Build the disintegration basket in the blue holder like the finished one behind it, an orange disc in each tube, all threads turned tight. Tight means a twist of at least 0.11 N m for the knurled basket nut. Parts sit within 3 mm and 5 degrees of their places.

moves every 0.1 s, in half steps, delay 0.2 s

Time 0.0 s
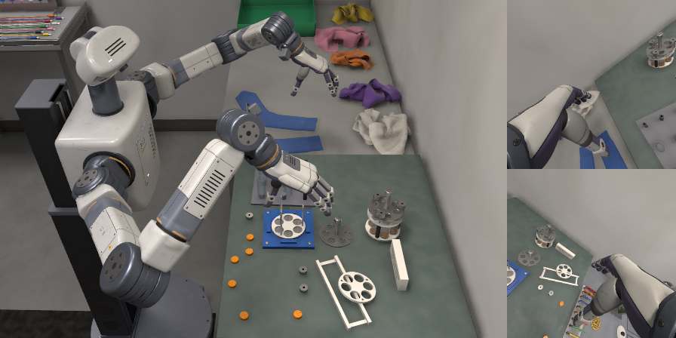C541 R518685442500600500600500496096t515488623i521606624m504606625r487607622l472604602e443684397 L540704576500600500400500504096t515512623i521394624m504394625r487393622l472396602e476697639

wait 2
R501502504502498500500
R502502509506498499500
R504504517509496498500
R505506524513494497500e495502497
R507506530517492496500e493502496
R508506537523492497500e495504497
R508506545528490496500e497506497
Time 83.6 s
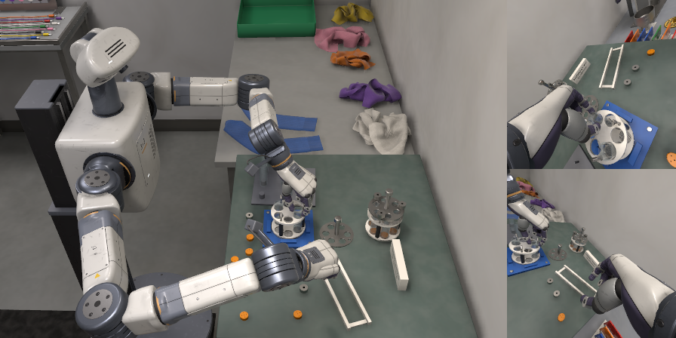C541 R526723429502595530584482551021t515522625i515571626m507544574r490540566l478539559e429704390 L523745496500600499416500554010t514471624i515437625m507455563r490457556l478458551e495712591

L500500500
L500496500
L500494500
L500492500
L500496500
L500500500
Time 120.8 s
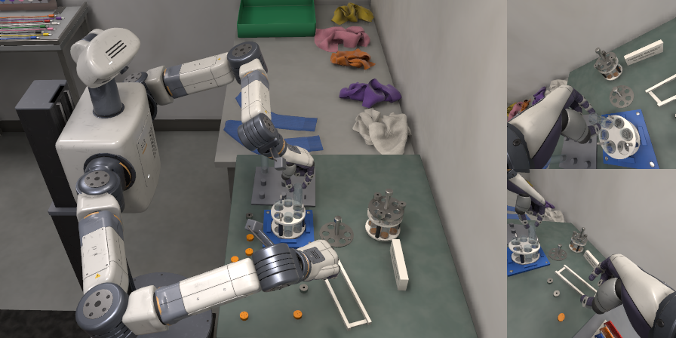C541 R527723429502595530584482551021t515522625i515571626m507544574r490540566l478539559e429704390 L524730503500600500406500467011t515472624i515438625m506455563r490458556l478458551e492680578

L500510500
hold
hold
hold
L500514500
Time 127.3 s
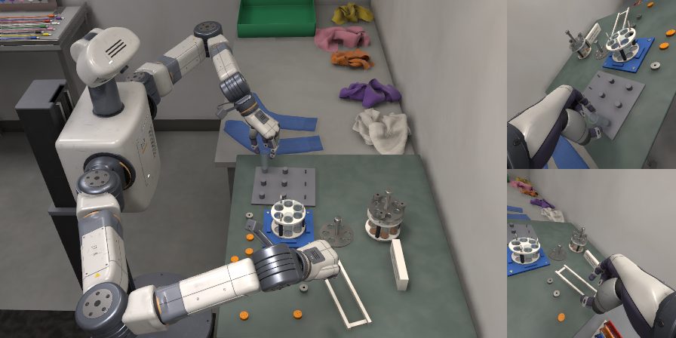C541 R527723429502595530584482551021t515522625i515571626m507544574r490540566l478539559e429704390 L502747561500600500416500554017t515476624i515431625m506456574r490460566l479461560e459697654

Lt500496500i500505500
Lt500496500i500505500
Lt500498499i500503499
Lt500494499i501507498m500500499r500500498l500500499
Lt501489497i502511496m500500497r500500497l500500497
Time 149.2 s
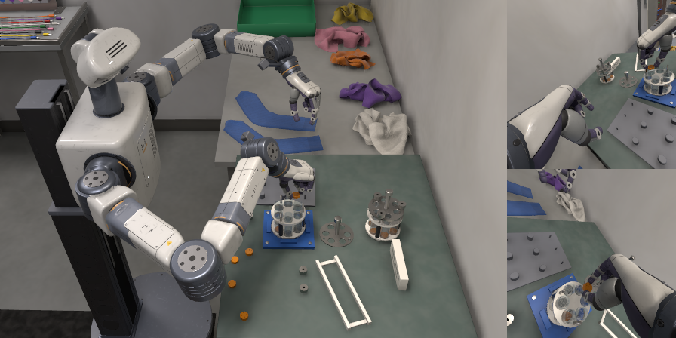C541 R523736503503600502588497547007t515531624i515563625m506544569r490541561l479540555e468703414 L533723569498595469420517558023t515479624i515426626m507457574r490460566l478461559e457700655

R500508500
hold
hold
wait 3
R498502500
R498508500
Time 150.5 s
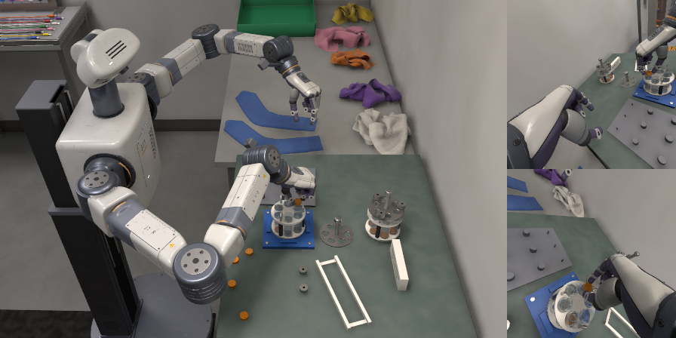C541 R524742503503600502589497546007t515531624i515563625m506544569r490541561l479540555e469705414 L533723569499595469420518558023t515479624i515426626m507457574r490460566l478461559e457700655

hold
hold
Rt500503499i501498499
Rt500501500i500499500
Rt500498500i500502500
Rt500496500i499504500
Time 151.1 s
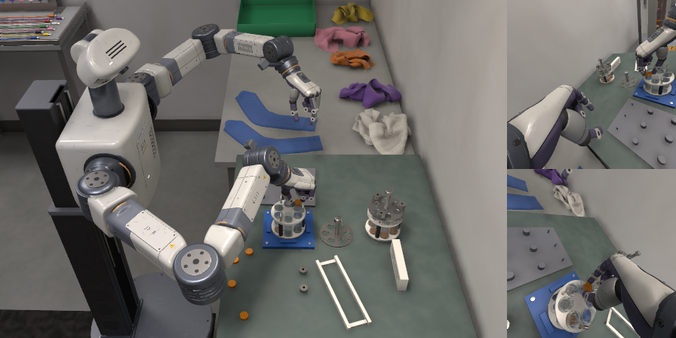C541 R524743503503600502589497546008t515531624i515563625m506544569r490541561l479540555e469706414 L533723569499595469420518558023t515479624i515426626m507457574r490460566l478461559e457700655

Rt500492500i500508500m500500501r500500501l500500501
Rt500493500m500500502r500500502l500500502
Ri500504500m500499504r500499503l500499503
Rr500499503
Rm500500502r500500502l500499502
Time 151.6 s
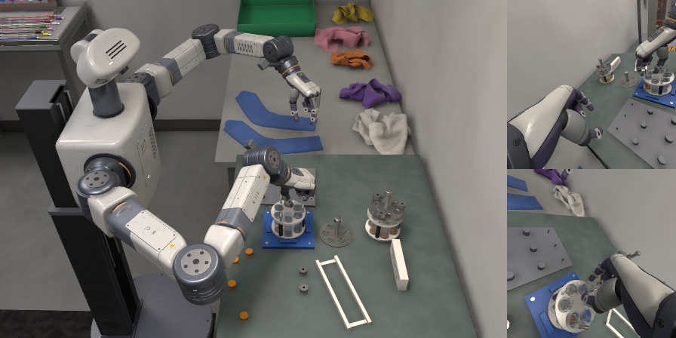C541 R524743503503600502589497546018t515524624i515571626m506544570r490541562l478540556e469706414 L533723569499595469420518558023t515479624i515426626m507457574r490460566l478461559e457700655

Rm500501502r500500502
R500496500
R500486500
R500474500500498498500m500500501
R498462500500494498500
R486458491500484500500
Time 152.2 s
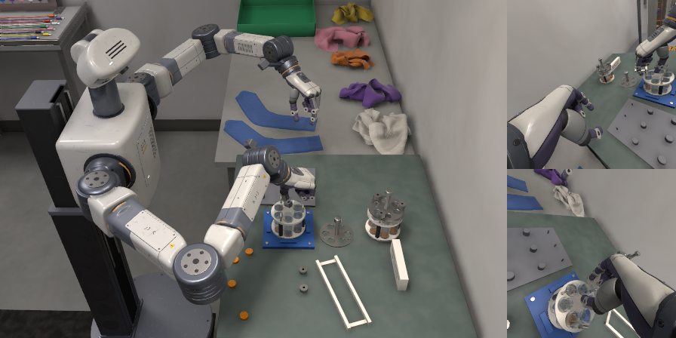C541 R524741503503600502589497546021t515522624i515572626m506544574r490540566l478539559e469705414 L533723569499595469420518558023t515479624i515426626m507457574r490460566l478461559e457700655

R465462475500474500500
R445478461500466500500
R431500451500460500500
R428518449500458502500
R428528449500458502500e424512448
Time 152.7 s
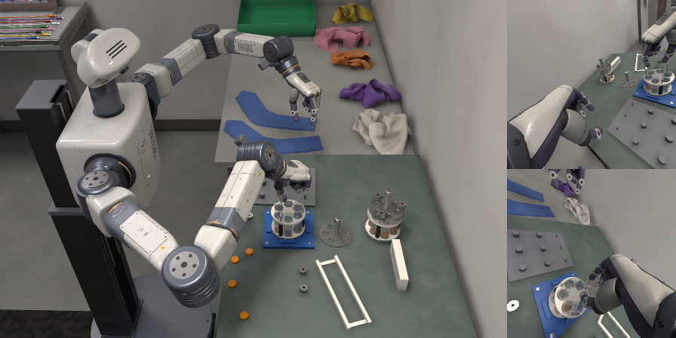C541 R518733499503600502581496559020t515522624i515572626m506544574r490540566l478539559e463703409 L533723569498595469420518558023t515479624i515426626m507457574r490460566l478461559e457700655

R431536451500458502500e419512449
R433542454500458500500
R436550457500458500500
R443560460500458500500
R456568467500458502500
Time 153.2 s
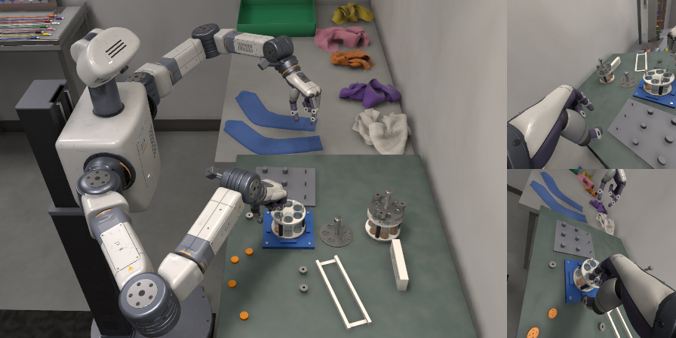C541 R499741486502600503552496585020t515522624i515572626m506544574r490540566l478539559e440707394 L533723569499595469420518558023t515479624i515426626m507457574r490460566l478461559e457700655

R470572479500462502500
R484564488500470500500
R493550494500482500500
R498532498
R500516500
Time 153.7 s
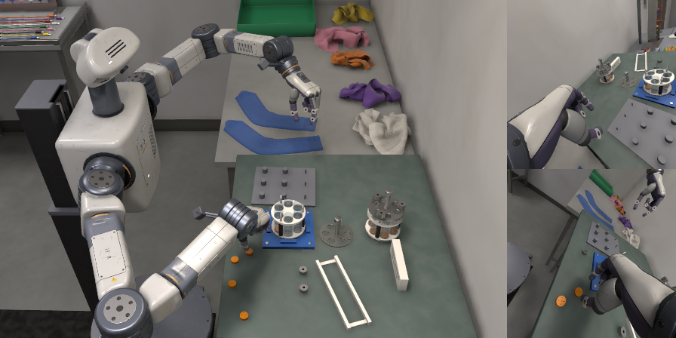C541 R490756480501600504525496597020t515522624i515572626m506544574r490540566l478539559e434711392 L533723569499595469420518558023t515479624i515426626m507457574r490460566l478461559e457700655

hold
hold
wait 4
R500512500
R502524500
R502528500
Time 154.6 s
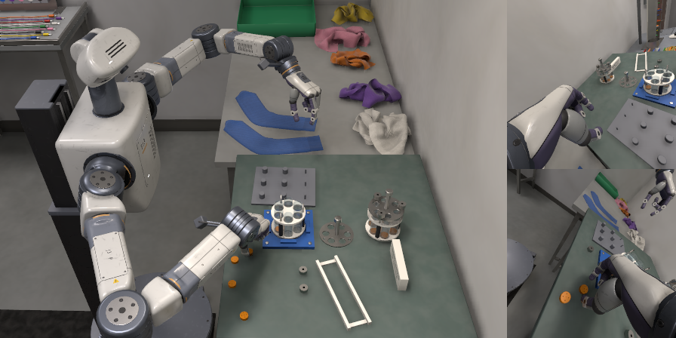C541 R490760480501600504522496597020t515522624i515572626m506544574r490540566l478539559e434713392 L533723569499595469420518558023t515479624i515426626m507457574r490460566l478461559e457700655

R502520500
R500512500500498500500
hold
hold
hold
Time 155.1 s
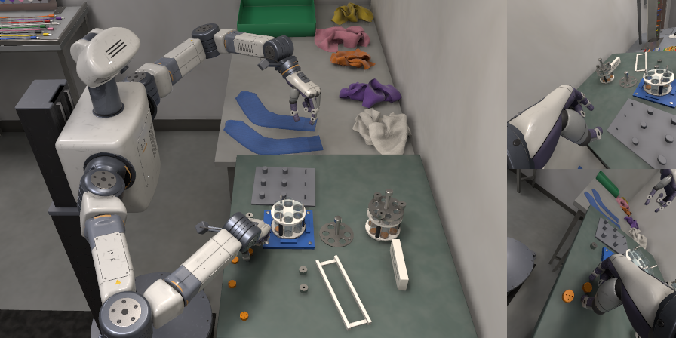C541 R490765480501600503521496598020t515522624i515572626m506544574r490540566l478539559e434714392 L533723569499595469420518558023t515479624i515426626m507457574r490460566l478461559e457700655

Rt500504500i500495500
hold
Rt500504500i500494500
Rt500504500i500494500
R500502502t500504500i500494500
Rt500505500i500494500
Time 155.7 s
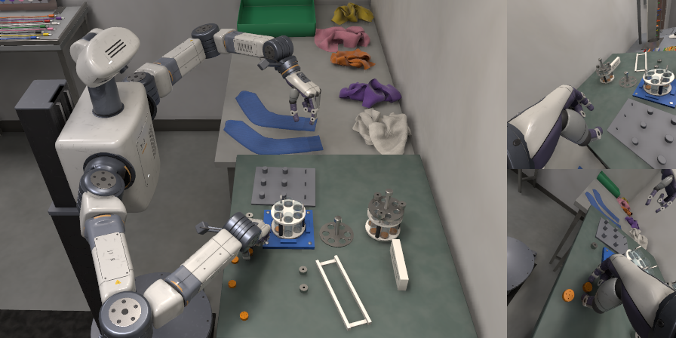C541 R490765480501600503521497598015t515525624i515566626m506544574r490540566l478539559e434714392 L533723569499595469420518558023t515479624i515426626m507457574r490460566l478461559e457700655

Rt500505500i500494500
Rt500505500i501494500
Rt500503499i500497499
Rt501505499i501495498m500500498r500500498l501500499
Rm500500497r500500497l501501498
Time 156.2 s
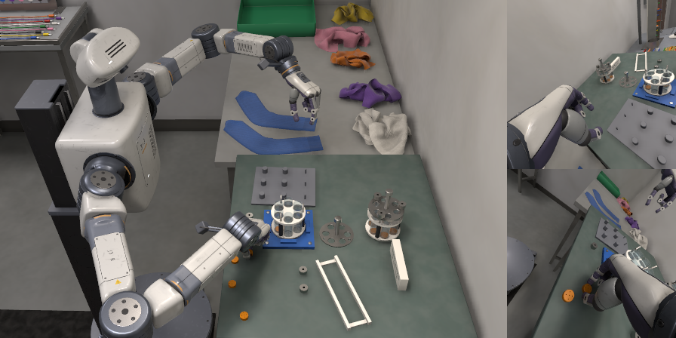C541 R490765480501600503521497598009t515527625i516560626m506544574r490540566l478539559e434714392 L533723569499595469420518558023t515479624i515426626m507457574r490460566l478461559e457700655

Rt501508499i501494499l501500497
Rm500500497r500500497l500500498
hold
Rm500500497r499501498l500501499
R500500500
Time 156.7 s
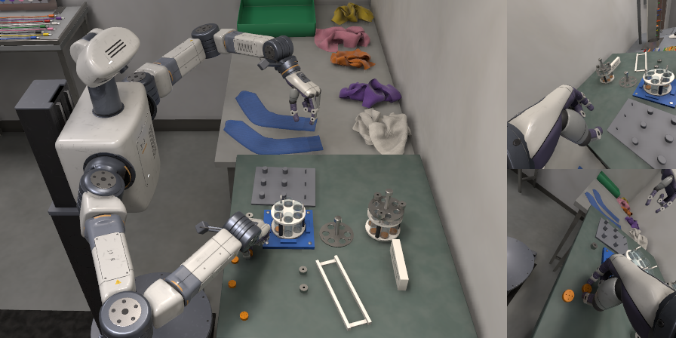C541 R490765480501600503521497598009t515528625i516559626m506544571r491540562l479539556e434714392 L533723569499595469420518558023t515479624i515426626m507457574r490460566l478461559e457700655

R500482500
R503460503
R513432513e521478505
R525416526
R540410542
R553418555500498500500
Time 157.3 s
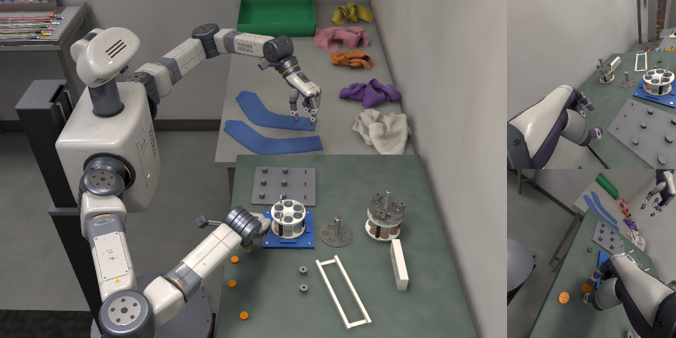C541 R491758480501600504521496598008t515528625i516559626m506544569r490541561l479540555e435712392 L533723569499595469420517558023t515479624i515426626m507457574r490460566l478461559e457700655

R565428566
R570438571500498500500
R571450574
R571462574500498500500
R561490563e566486562
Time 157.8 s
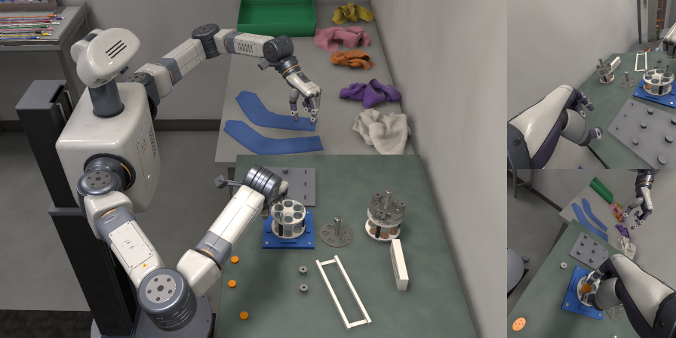C541 R504738494501600503520496598008t515528625i516559626m506544569r490541561l479540555e456708403 L533723569499595469420517558023t515479624i515426626m507457574r490460566l478461559e457700655

R545518547e543498545
R525534524 Le500500500
R510532509
R502520500
hold
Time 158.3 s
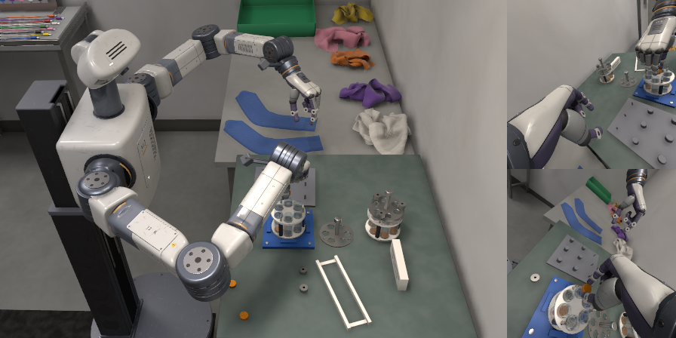C541 R518738508500600503519497598008t515528625i516559626m506544569r490541561l479540555e470706416 L533723569498595469420517558023t515479624i515426626m507457574r490460566l478461560e457700655

hold
hold
hold
hold
hold
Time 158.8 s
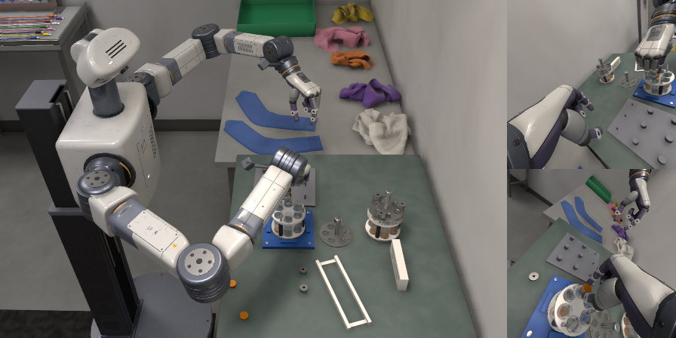C541 R518740508501600503519496598008t515528625i516559626m506544569r490541561l479540555e470707416 L533723569499595469420518558023t515479624i515426626m507457574r490460566l478461559e457700655

R500502498
R502508498
R502512498
R502512498
R500510498
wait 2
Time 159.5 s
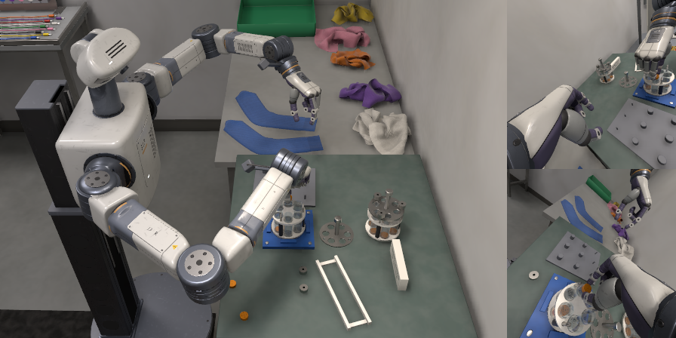C541 R518742508501600503519496598008t515528625i516559626m506544569r490541561l479540555e470708416 L533723569499595469420518558023t515479624i515426626m507457574r490460566l478461559e457700655

hold
Rt500505499i500495499
Rt500501500i500499500
Rt500499500i500501500
Rt500496500i500503500
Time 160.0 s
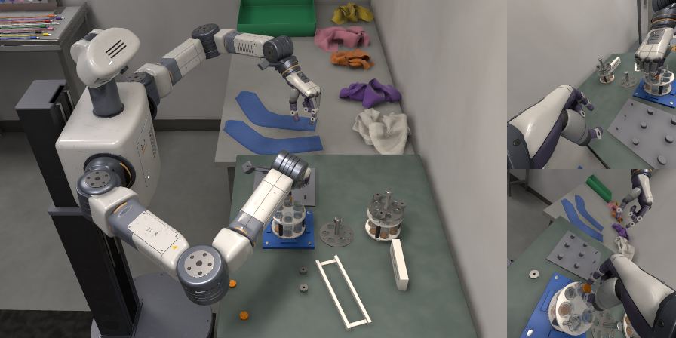C541 R518742508501600503519497598009t515528625i515560627m506544569r490541561l479540555e470709416 L533723569499595469420518558023t515479624i515426626m507457574r490460566l478461560e457700655

Rt500495499i499506499
Rt500490499i499513498m500500502r500500502l500500502
Rt500496500i499510499m500499503l500499503
Rt500499500i500506500m500499504r500500502
R500498500t500502500r500500502l501499502
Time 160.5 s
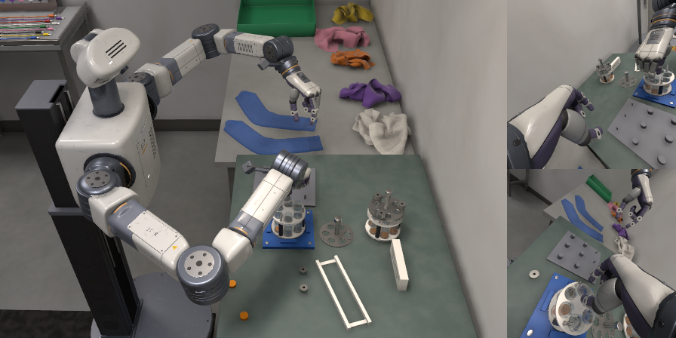C541 R518742508501600503519497598021t515520624i515569625m506544570r490541562l478540556e470709416 L533723569499595469420518558023t515479624i515426626m507457574r490460566l478461560e457700655

R500490500t500502500m500500502r500500502
R498478500i500499500m500501502r500500502
R495464495r500500502l500500501
R485460486500502500500
R461474464500506500500
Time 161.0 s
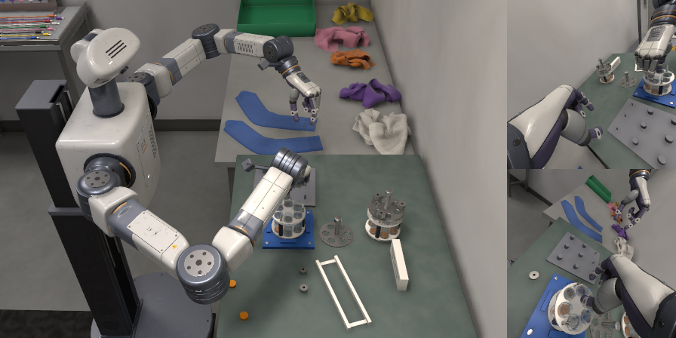C541 R518740507501600503519497598021t515522625i515572626m506543574r490541565l479539559e470708416 L533723569499595469420518558023t515479624i515426626m507457574r490460566l478461559e457700655

R435496442500510500500
R420516426500510500500
R415530421500510500500
R415538421500512502500
R417542424500512502500
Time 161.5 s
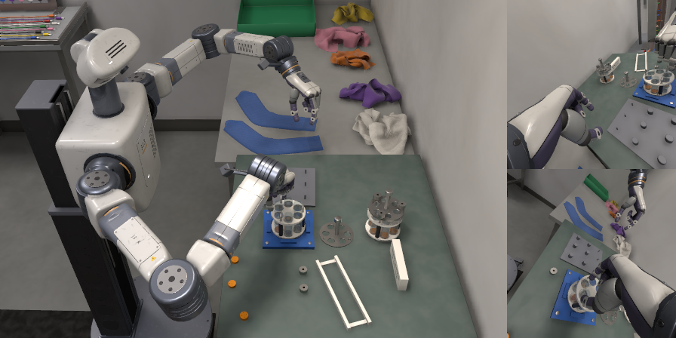C541 R503738493502600503526496596021t515522625i515572626m506544574r490541566l478539560e454707401 L533723569499595469420518558023t515479624i515426626m507457574r490460566l478461560e457700655

R420546426500512500500
R423556431500510500500
R437566443500510502500
R454570459500508502500
R476560478
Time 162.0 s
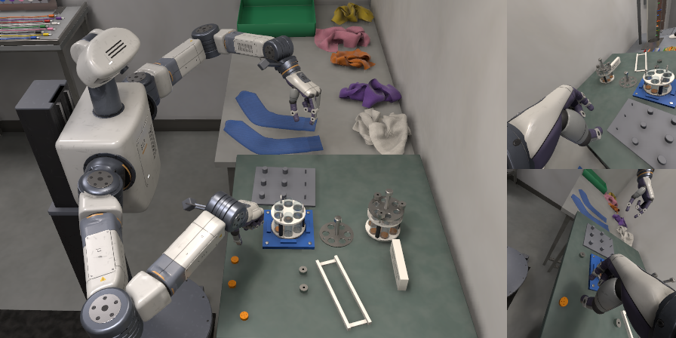C541 R485749477502600503535496594021t515522625i515572626m506544574r490541566l478539560e429708390 L533723569499595469420518558023t515479624i515426626m507457574r490460566l478461560e457700655

R492544492500502500500
R500522500
R502508500
hold
hold
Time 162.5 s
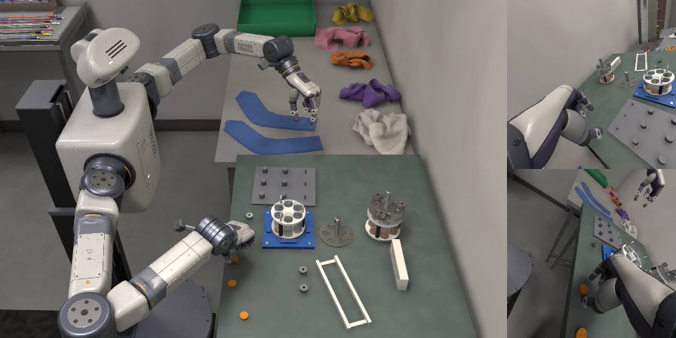C541 R480760473502600503538496592021t515522625i515572626m506544574r490541566l478539560e418708388 L533723569498595469420518558023t515479624i515426626m507457574r490460566l478461560e457700655

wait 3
R500512500
R500524500
R500526500
R500520500
hold
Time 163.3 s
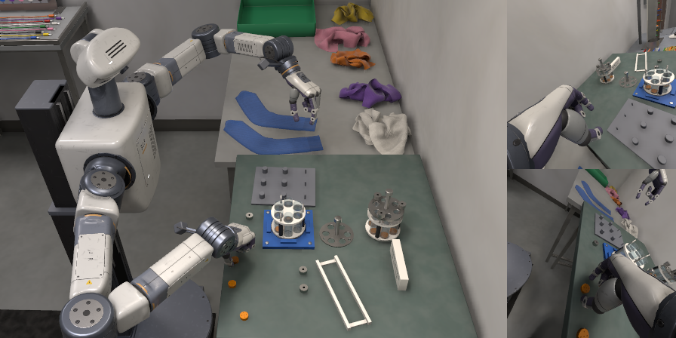C541 R480763473501600503538496592021t515522625i515572626m506544574r490541566l478539560e418709388 L533723569499595469420518558023t515479624i515426626m507457574r490460566l478461560e457700655

R500504500
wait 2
Rt500506500i500494500
hold
Ri500493500
Rt500506500i500493500
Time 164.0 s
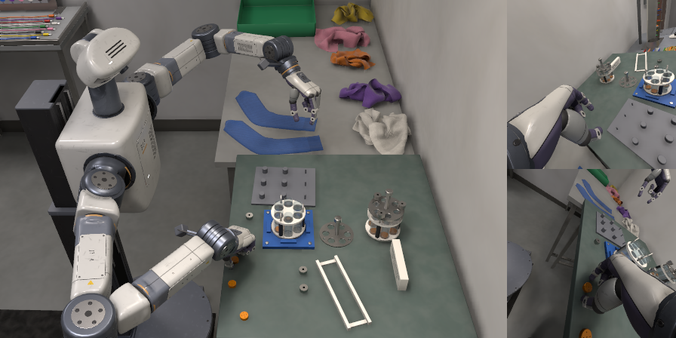C541 R481765473502600503538497592020t515522625i515571626m506544574r490541566l478539560e419709388 L533723569499595469420518558023t515479624i515426626m507457574r490460566l478461560e457700655

Rt500506500i500493500
Ri501493500
Rt500503499i500497499
Rt501506498i501494498m500500499r500500499l500500499
Rm500500497r500500497l501500497
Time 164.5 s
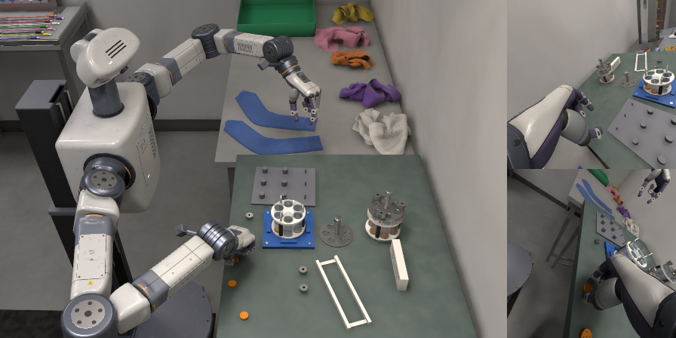C541 R481765473502600503538497592009t515529625i515561627m506544574r490541566l478539560e419709388 L533723569499595469420518558023t515479624i515426626m507457574r490460566l478461560e457700655

Rt501508498i501494498
Rm500500497r500500497
Rm500500497r500501497l500501498
hold
R500498500
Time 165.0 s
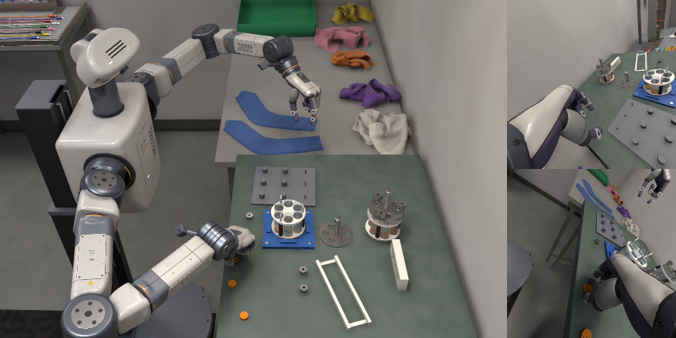C541 R481765473502600503538497592008t515529625i516560626m507544571r490541563l479539557e419709388 L533723569499595469420518558023t515479624i515426626m507457574r490460566l478461560e457700655

R502482500
R505460503
R522436511
R540420522e555488511
R562418533500502500500e580490518
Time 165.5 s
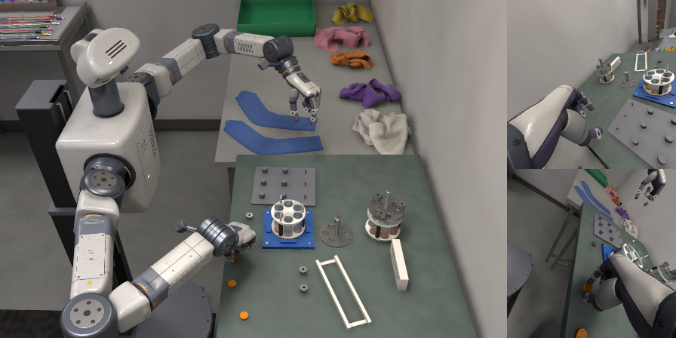C541 R481760473502600503538496592008t515529624i516560626m507544569r490541561l479540555e419709388 L533723569499595469420518558023t515479624i515426626m507457574r490460566l478461560e457700655

R575422542
R582432545
R588438547
R589446549
R589458549
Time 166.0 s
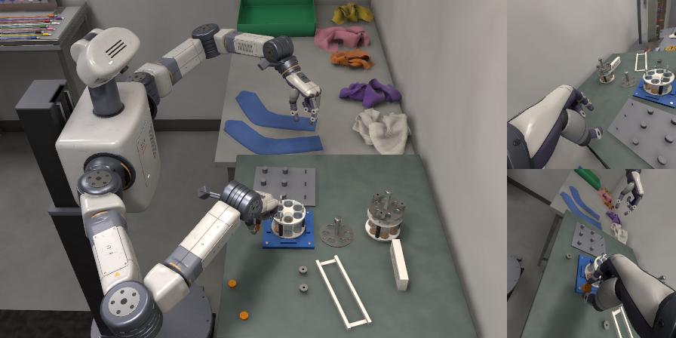C541 R498741482501600503539496592008t515529624i516560626m507544569r490541561l479540555e438707393 L533723569499595469420517558023t515479624i515426626m507457574r490460566l478461560e457700655

R577484542
R557512529
R531530515
R511532505
R502522500
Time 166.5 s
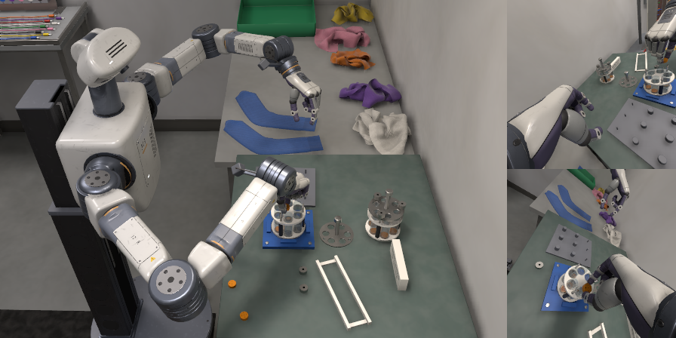C541 R517737493501600503539497592008t515529624i516560626m507544569r490541561l479540555e459707406 L533723569498595469420517558023t515479624i515426626m507457574r490460566l478461560e457700655

hold
hold
hold
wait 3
R500504500
R500508500
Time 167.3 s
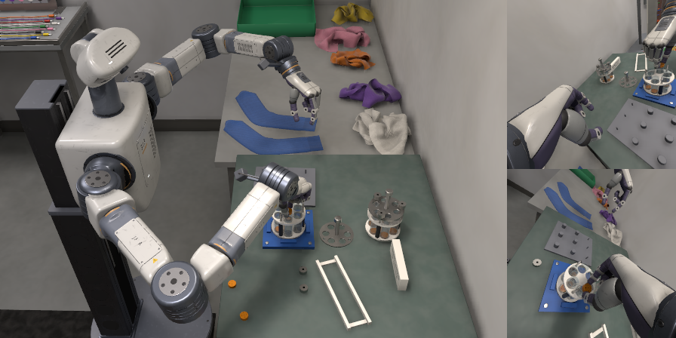C541 R517740493502600503539496592008t515529624i516560626m507544569r490541561l479540555e459709405 L533723569499595469420518558023t515479624i515426626m507457574r490460566l478461560e457700655

R500512500
R500512500
R500512500e500496500
R500508500
hold
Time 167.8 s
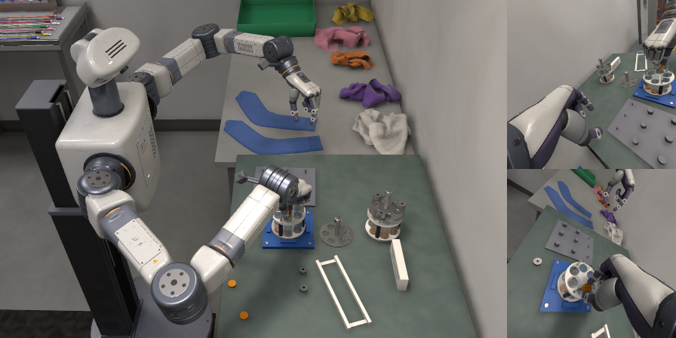C541 R517742493502600503539496592008t515529624i516560626m507544569r490541561l479540555e459709405 L533723569499595469420518558023t515479624i515426626m507457574r490460566l478461560e457700655

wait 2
Rt501504499i501496499
Rt500501500i500499500
Rt500498500i500502500
Rt500496500i499504500
Rt500494500i499508500m500500501r500500501
